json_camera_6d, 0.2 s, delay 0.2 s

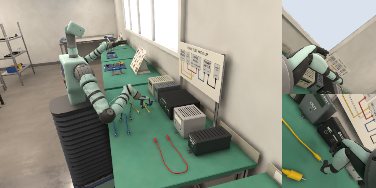R 49 100 1347, 25 91 33, 94 -31 12, 18, tips 14 18 91, 14 61 92, 5 37 63. L -177 -464 1624, 43 18 -88, -89 21 -39, 81, tips 13 10 103, 18 -89 104, 3 -89 105. Base. Camera 1553, -7 -91 -42
{"right": {"position": [0.049, 0.100, 1.347], "rotation": [-0.214, -0.281, 0.936, 0.944, -0.306, 0.125], "gripper": 0.018, "thumb": [0.014, 0.018, 0.091], "index": [0.014, 0.061, 0.092], "middle": [0.005, 0.037, 0.063]}, "left": {"position": [-0.177, -0.464, 1.624], "rotation": [-0.120, -0.960, -0.252, -0.895, 0.214, -0.391], "gripper": 0.081, "thumb": [0.013, 0.010, 0.103], "index": [0.018, -0.089, 0.104], "middle": [0.003, -0.089, 0.105]}, "base": [0.000, 0.000, 0.000]}

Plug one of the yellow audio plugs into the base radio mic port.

{"right": {"position": [0.059, 0.127, 1.373], "rotation": [-0.272, -0.158, 0.949, 0.951, -0.194, 0.241], "gripper": 0.018, "thumb": [0.014, 0.018, 0.091], "index": [0.013, 0.061, 0.091], "middle": [0.005, 0.037, 0.063]}, "left": {"position": [-0.177, -0.464, 1.624], "rotation": [-0.122, -0.960, -0.253, -0.895, 0.216, -0.390], "gripper": 0.081, "thumb": [0.013, 0.010, 0.103], "index": [0.018, -0.089, 0.104], "middle": [0.003, -0.089, 0.105]}, "base": [0.000, 0.000, 0.000]}
